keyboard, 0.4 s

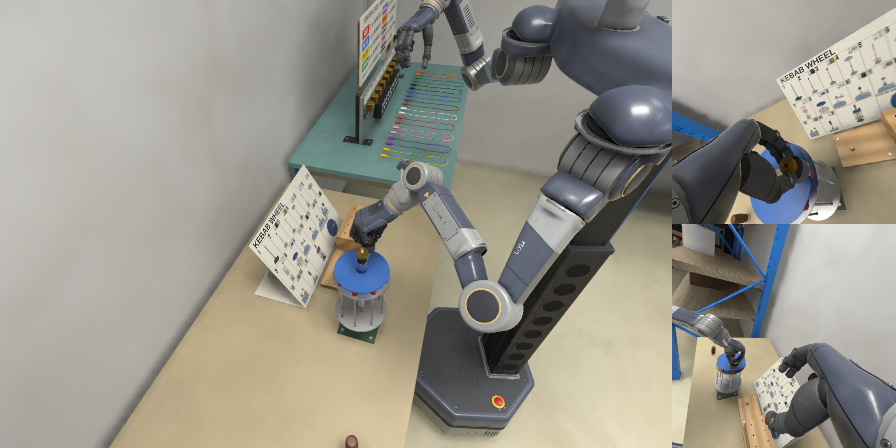R 201 382 994, -3 91 -42, -82 -26 -50, 56, tips 15 11 124, 24 82 125, 7 82 126, -10 40 66, -21 39 60. L 62 700 646, 0 100 0, 100 0 0, 16, tips 15 -32 124, 24 -63 125, 7 -62 125, -10 -40 61, -21 -40 55. Base. Camera 1753, -3 71 71, 100 4 0

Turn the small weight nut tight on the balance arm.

R> s1 L> d1 f2 s1 e46 x15 thumb 0 11 6 index 1 -6 3 middle 0 -5 4 ring 0 -1 -3 little -1 -1 -3
